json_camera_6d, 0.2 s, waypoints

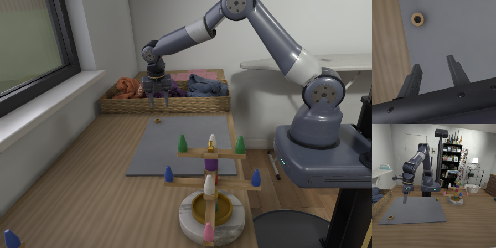R -110 -84 1055, 4 80 59, 99 -11 8, 46. Camera 524, -5 -90 -44
{"arm": {"position": [-0.110, -0.084, 1.055], "rotation": [-0.125, -0.587, 0.800, 0.991, -0.105, 0.077], "gripper": 0.046}}

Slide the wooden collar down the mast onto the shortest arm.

{"arm": {"position": [-0.121, -0.075, 1.107], "rotation": [-0.283, -0.562, 0.777, 0.959, -0.169, 0.227], "gripper": 0.046}}
